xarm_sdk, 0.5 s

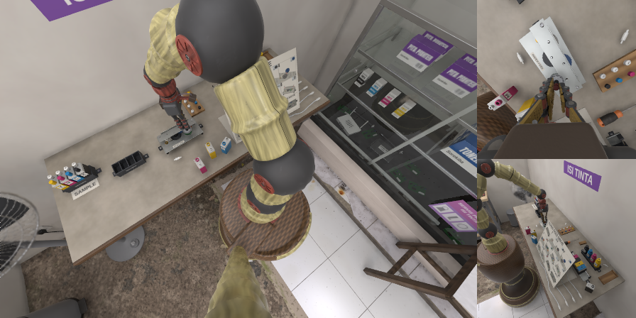R 511 -32 975, 0 0 -100, 74 -67 0, 11. Base. Camera 8 130 1653, 27 -28 -92, -73 -69 -1
arm.set_servo_cartesian([511.1, -31.5, 974.8, 179.9, 0.3, 48.1])
arm.set_gripper_position(73)
base.move(0.0, 0.0, 0.0)

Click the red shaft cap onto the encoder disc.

arm.set_servo_cartesian([511.6, -31.2, 968.2, 179.9, 0.3, 48.1])
arm.set_gripper_position(2)
base.move(-0.1, 0.1, 0.0)
